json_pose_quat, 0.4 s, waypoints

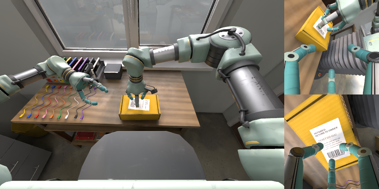R 447 28 92, 0 0 -100, -54 84 0, 47, tips 0 -31 147, 26 15 146, -29 17 148. L 433 204 157, -34 -83 -44, -17 -40 90, 85, tips 0 52 147, 43 -25 147, -43 -25 147. Base. Head 0 49. Camera 103 2 537, 65 0 -76, 0 -100 0
{"right": {"position": [0.447, 0.028, 0.092], "rotation": [0.001, -0.281, 0.960, -0.001], "gripper": 0.047, "thumb": [0.000, -0.031, 0.147], "index": [0.026, 0.015, 0.146], "middle": [-0.029, 0.017, 0.148]}, "left": {"position": [0.433, 0.204, 0.157], "rotation": [0.521, 0.831, -0.166, -0.103], "gripper": 0.085, "thumb": [0.000, 0.052, 0.147], "index": [0.043, -0.025, 0.147], "middle": [-0.043, -0.025, 0.147]}, "base": [0.000, 0.000, 0.000], "head": [0.000, 0.854]}

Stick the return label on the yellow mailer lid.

{"right": {"position": [0.447, 0.041, 0.074], "rotation": [0.007, -0.276, 0.961, -0.002], "gripper": 0.045, "middle": [-0.026, 0.015, 0.147]}, "left": {"position": [0.433, 0.213, 0.160], "rotation": [0.522, 0.830, -0.167, -0.103], "gripper": 0.090, "thumb": [0.000, 0.054, 0.147], "index": [0.047, -0.027, 0.147], "middle": [-0.047, -0.027, 0.147]}}
